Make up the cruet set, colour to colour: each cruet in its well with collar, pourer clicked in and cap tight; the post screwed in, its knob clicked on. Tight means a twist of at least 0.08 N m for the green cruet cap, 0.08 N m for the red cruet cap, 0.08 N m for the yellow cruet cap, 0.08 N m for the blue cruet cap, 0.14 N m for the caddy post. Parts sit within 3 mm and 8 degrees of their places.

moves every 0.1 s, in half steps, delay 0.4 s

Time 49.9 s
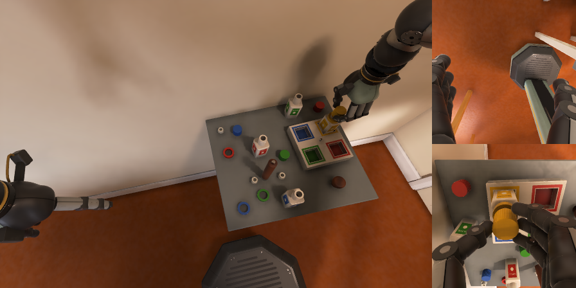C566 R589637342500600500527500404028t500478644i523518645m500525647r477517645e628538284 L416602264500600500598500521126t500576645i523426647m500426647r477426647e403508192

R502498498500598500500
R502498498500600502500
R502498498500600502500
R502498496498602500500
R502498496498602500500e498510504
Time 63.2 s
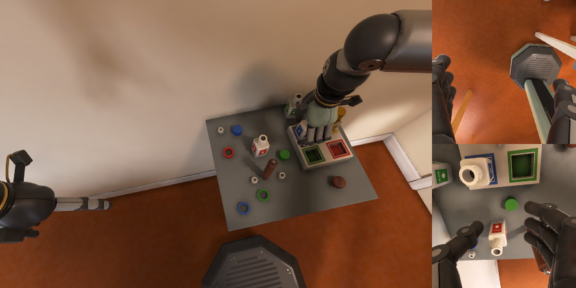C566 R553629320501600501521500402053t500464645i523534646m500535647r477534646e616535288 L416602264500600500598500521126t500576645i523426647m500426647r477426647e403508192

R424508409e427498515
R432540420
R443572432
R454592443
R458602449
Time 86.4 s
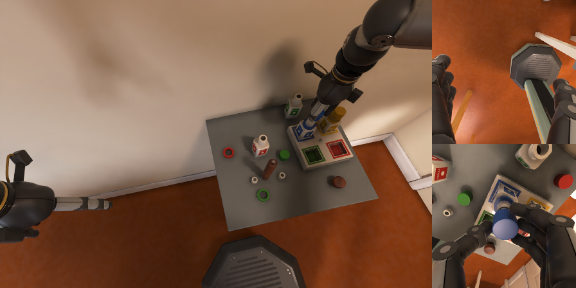C566 R567629336500600500570500571028t500477645i523516646m500524647r477516645e616528286 L416602264500600500598500521126t500576645i523426647m500426647r477426647e403508192

R502508498e500514506
R502508498
R500508498
R500508498
R500510498
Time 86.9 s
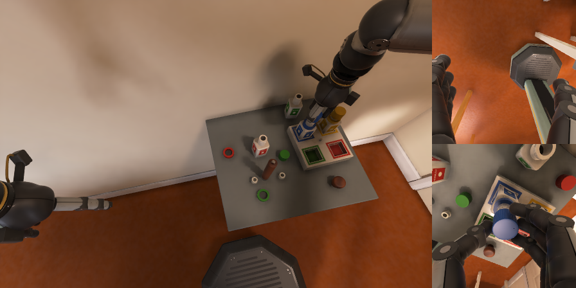C566 R567632336500600500570500571028t500477645i523516646m500524647r477515645e617532287 L416602264500600500598500521126t500576645i523426647m500426647r477426647e403508192

R502510498
hold
hold
R502500500500548500500
R502500500500596500500
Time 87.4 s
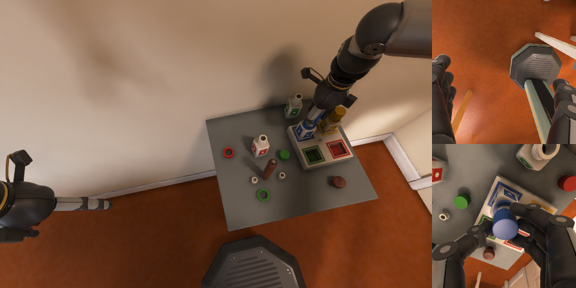C566 R567635336500600500570500571028t500477645i523516646m500524647r477515645e617534288 L416602264500600500598499521126t500576645i523426647m500426647r477426647e403508192

R502500500500614500500
R504500500500614500500
R504500500500616500500e500518506
R504500500500614502500
R502500500500612502500
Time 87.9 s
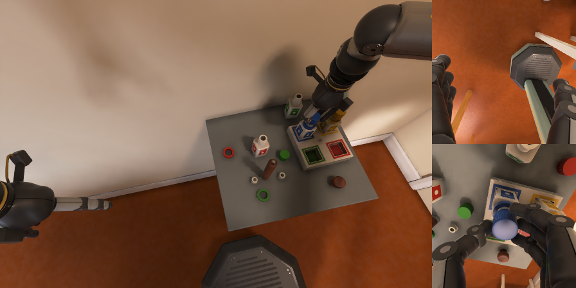C566 R567635336500600500590500543028t500477645i523516646m500524647r477515645e618536288 L416602264500600500598499521126t500576645i523426647m500426647r477426647e403508192

R504500498498616500500e496508504
R504500498498614500500e494498502
R504500498500614500500
R504500498500614500500e498500500
R504500498500614502500
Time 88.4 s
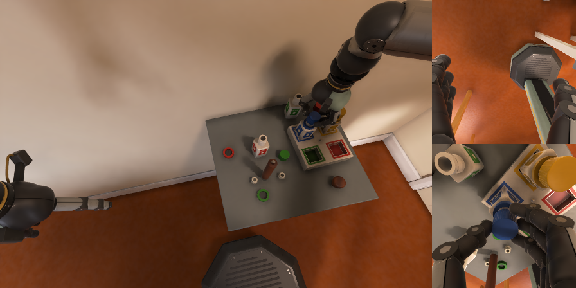C566 R568636337500600500581500441028t500477645i523516646m500524647r477516645e620542289 L416602264500600500598499521126t500576645i523426647m500426647r477426647e403508192

R502500496500614500500e500500500
R502500496498614500500e498496500
R502500496498614500500
R502500496500612500500e500502500
R502500496500614500500e498496500
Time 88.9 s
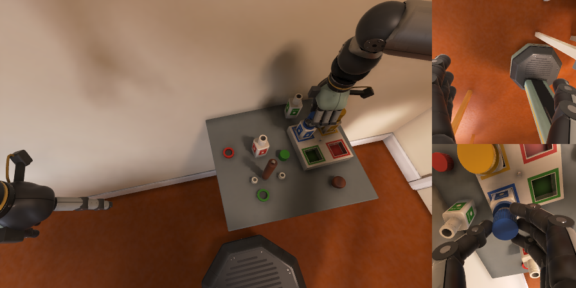C566 R568636337500600500498500400028t500477645i523516646m500524647r477515645e620542289 L416602264500600500598499521126t500576645i523426647m500426647r477426647e403508192

R502500496500614500500
R500500496500614502500e500500500
R500502496500616500500
R500500496498614500500e494500502
R500500498498612502500e492496503
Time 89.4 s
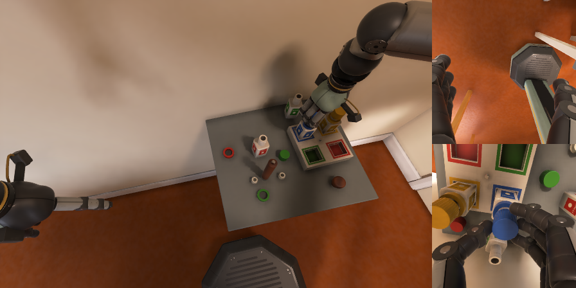C566 R568636336500600500407500464029t500477645i523516646m500524647r477515645e621541289 L416602264500600500598500521126t500576645i523426647m500426647r477426647e403508192

R500500498500614500500
R500500498500614500500e492502505
R500500500500614500500e494498502
R500500498500608500500t500505499m500492498r500499500
R500500498500570500500t500502500m500497500
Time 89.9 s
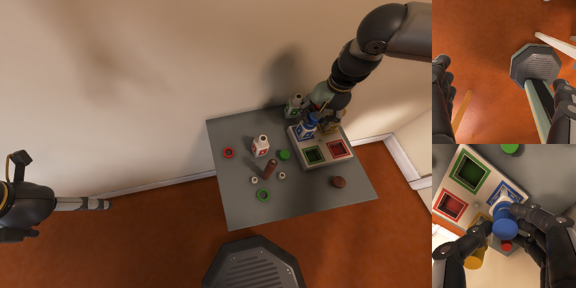C566 R568636336500600500424500565029t500477645i523516646m500524647r477516645e621541289 L416602264500600500598499521126t500576645i523426647m500426647r477426647e403508192

R502500498500526500500t500499500m500501500r500501500
R502500498500506500500i500501500
R502500498500496500500t500499500i500502500m500501500r500502500
R504500498500456500500t500499500m500501500r500502500e496488498
R504498498500414500500t500496500i500504500m500503500r500504500
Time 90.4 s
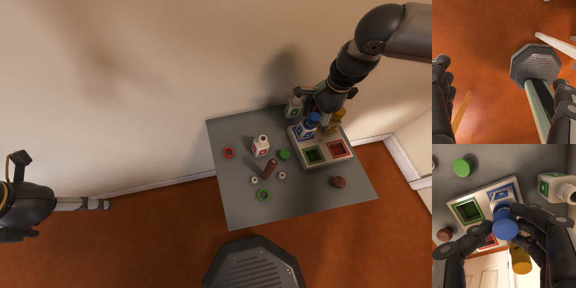C566 R567636336500600500506499600029t500477645i523516646m500524647r477515645e621543289 L416602264500600500598499521126t500576645i523426647m500426647r477426647e403508192

R504498498500394500500t500494500i500509501m500506500r500509501
R502498500500390500500t500495500i500509501m500504500r500510501e490482499
R504498500500390500500m500502500
R502498500502390500500i500504500m500499499
R502498500500390500500m500498499e488480499
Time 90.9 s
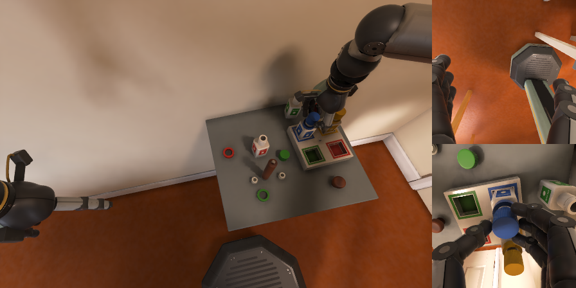C566 R568636336500600500477500597033t500475645i523518646m500526647r477517645e620541289 L416602264500600500598499521126t500576645i523426647m500426647r477426647e403508192

R502498500500392500500e488492503
R500498500502390500500i500501500m500499500r500501500
R502500500502392500500e496504502
R502498500500390500500
R502500500500392500500e492502505
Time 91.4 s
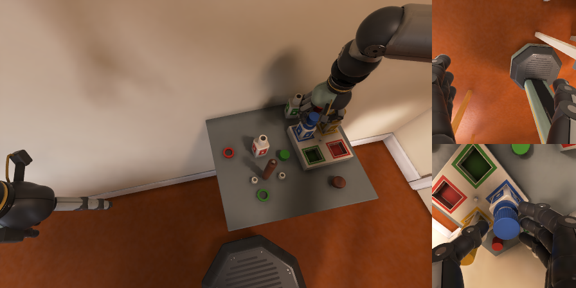C566 R568636336500600500405500530041t500471645i523527646m500529647r477527646e618536288 L416602264500600500598500521126t500576645i523426647m500426647r477426647e403508192

R498498500502392500500e496506504
R498498498502392500500
R500498498502392500500e494504504
R500498498502390500500
R500500498500390500500e494504504
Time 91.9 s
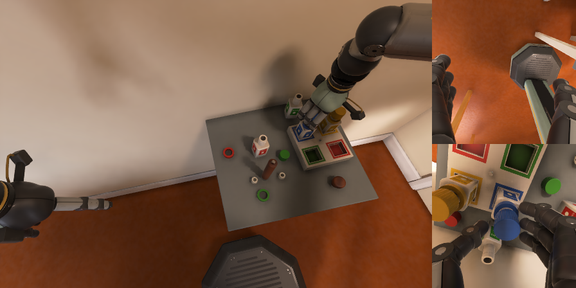C566 R568636337500600500425500434040t500471645i523528646m500528647r477528646e618536288 L416602264500600500598500521126t500576645i523426647m500426647r477426647e403508192

R500498498500396498500t500502500i500499500m500498500r500499500
R500498498500436500500t500505500i500496500m500495500r500495500e496504502
R500498498502476500500
R502500498502494500500t500505500i500496500m500495500
R502498498500498500500t500505500i500496500m500495500r500495500
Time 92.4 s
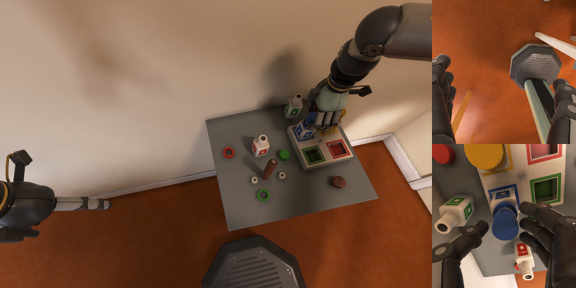C566 R568636337500600500518500402040t500471645i523528646m500528647r477528646e618536288 L416602264500600500598500521126t500576645i523426647m500426647r477426647e403508192

R502498498500498500500t500501500i500501500m500499500r500501500
R500500498500504500500t500504499i500499500m500498499r500499500
R502500498500544500500t500506498i500499500m500496499r500499500
R504500500500586500500t500508497i500497499m500495498r500497499
R504498500500606502500
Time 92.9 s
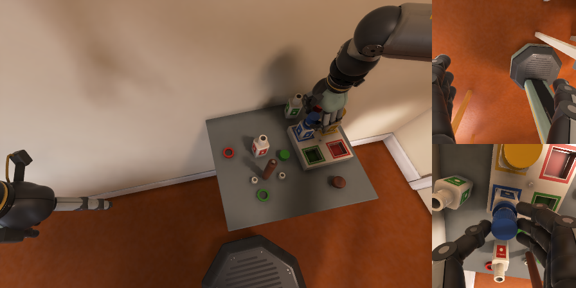C566 R568636337500600500547500412031t500475645i523523646m500524647r477523646e618536288 L416602264500600500598500521126t500576645i523426647m500426647r477426647e403508192

R502498498500610502500t500508498i500497499m500492498r500497499e506518504
R502498498500608500500
R502498498498608500500t500506498
R504498496498610500500m500490498r500498500e498502502
R504500496500610500500i500499500e496494500
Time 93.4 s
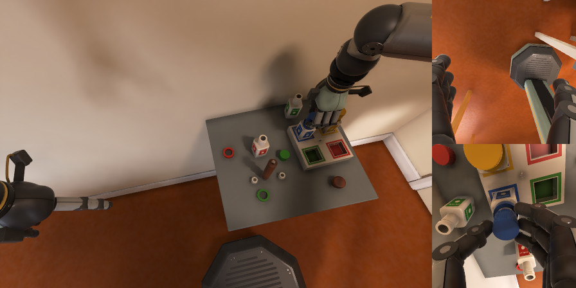C566 R568636337500600500495500400029t500478644i523521646m500525647r477520646e619540289 L416602264500600500598499521126t500576645i523426647m500426647r477426647e403508192

R502498496500610500500
R502498496500610500500e498500500
R502500498500612500500
R500498498500610500500e498504502
R500500496500610502500e498496500
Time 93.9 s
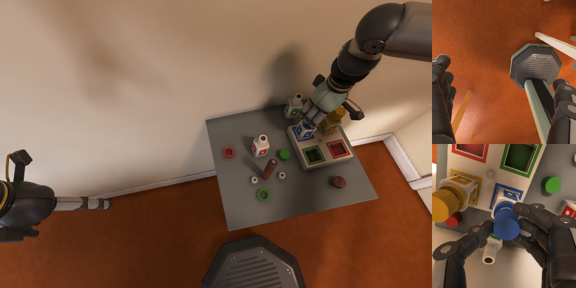C566 R568637336500600500412500452029t500479644i523519645m500525647r477518645e620542289 L416602264500600500598500521126t500576645i523426647m500426647r477426647e403508192

R500500496500608500500
R500500496498610500500e494500502
R500500498498612500500e492496503
R500498498500610500500
R500500496500604500500
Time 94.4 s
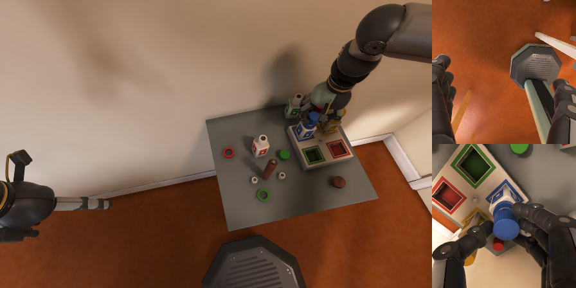C566 R568637336500600500414500551029t500479644i523519645m500525647r477517645e621542289 L416602264500600500598500521126t500576645i523426647m500426647r477426647e403508192

R502500498500566500500e500508502
hold
hold
hold
hold
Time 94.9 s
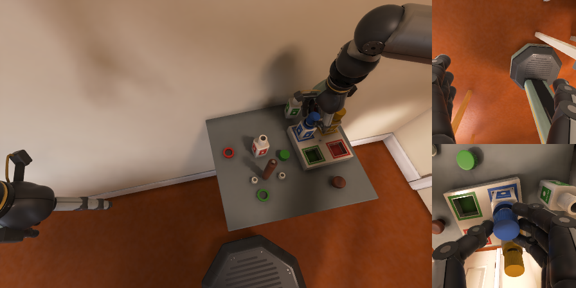C566 R568637336500600500497500600029t500479644i523519645m500525647r477517645e621544289 L416602264500600500598499521126t500576645i523426647m500426647r477426647e403508192

hold
R500500496
hold
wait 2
R502498498500502502500t500503499m500495499
R502498498500504502500t500500501m500499500
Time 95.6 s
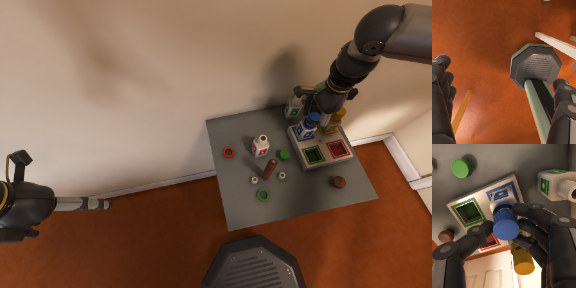C566 R568637336500600500507500600029t500479644i523519645m500525647r477517645e621544289 L416602264500600500598499521126t500576645i523426647m500426647r477426647e403508192

R502500498500504500500t500499500i500501500m500501500r500501500
R502500498500496500500
R502500500500456500500t500499499i500502500m500501500r500502500
R502498500500414500500t500499500i500502500m500501500r500502500
R502498500502396500500t500495500i500505500m500505500r500506500e488482501
R502498500502392500500t500495501i500506501m500503500r500508501
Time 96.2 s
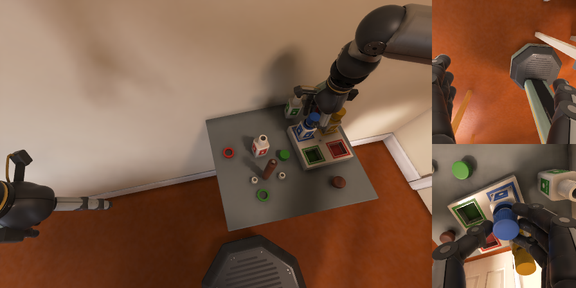C566 R568637336500600500509500600031t500477645i523519645m500526647r477517645e621544289 L416602264500600500598500521126t500576645i523426647m500426647r477426647e403508192

R502498498502390500500i500506501m500501500
R502498500500390500500t500497500r500505501e484482501
R502498500500392498500t500498500
R500496500502390500500t500498500i500502500r500502500
R500498498502390500500
